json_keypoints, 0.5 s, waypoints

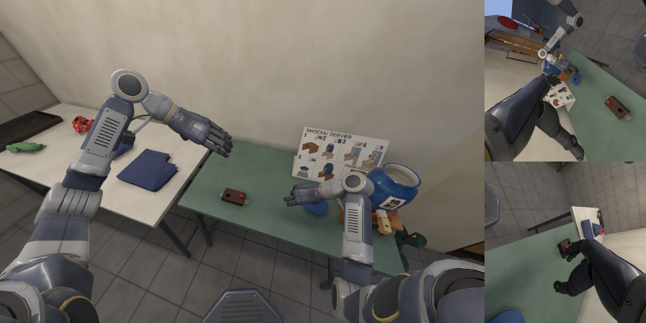R 447 -241 196, 41 2 -91, -7 100 -1, 53, tips 15 13 124, 24 80 125, 6 81 126, -10 40 66, -21 39 59. L 509 96 447, 41 -19 -89, 47 88 3, 96, tips 15 32 111, 21 -125 112, 4 -126 112, -12 -126 109, -29 -120 89. Base. Camera 114 -3 786, 69 -3 -72, -4 -100 0
{"right": {"points": [396.8, -243.5, 304.7, 449.1, -277.3, 196.0, 443.9, -205.0, 195.1], "thumb": [15.1, 12.9, 124.5], "index": [23.8, 80.0, 125.3], "middle": [6.1, 80.9, 125.7], "ring": [-9.7, 40.3, 65.6], "little": [-21.4, 38.9, 59.4]}, "left": {"points": [459.7, 118.4, 553.8, 536.4, 147.2, 448.7, 481.7, 45.0, 444.8], "thumb": [15.3, 31.8, 110.8], "index": [20.8, -125.1, 111.5], "middle": [4.0, -125.7, 112.3], "ring": [-12.4, -126.2, 109.0], "little": [-29.2, -120.2, 89.1]}, "base": [0.0, 0.0, 0.000]}

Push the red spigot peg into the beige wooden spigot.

{"right": {"points": [470.8, -85.5, 259.0, 528.5, -105.0, 149.4, 506.3, -35.8, 149.5], "thumb": [15.2, 12.5, 124.4], "index": [23.7, 80.1, 125.3], "middle": [6.1, 80.9, 125.6], "ring": [-9.7, 40.3, 65.2], "little": [-21.2, 38.9, 59.4]}, "left": {"points": [459.7, 118.6, 553.8, 536.3, 147.5, 448.7, 481.7, 45.2, 444.8], "thumb": [15.3, 31.1, 111.4], "index": [20.7, -125.1, 111.6], "middle": [3.9, -126.1, 111.9], "ring": [-12.6, -126.2, 109.4], "little": [-29.4, -120.8, 87.6]}, "base": [0.1, -0.1, 0.000]}
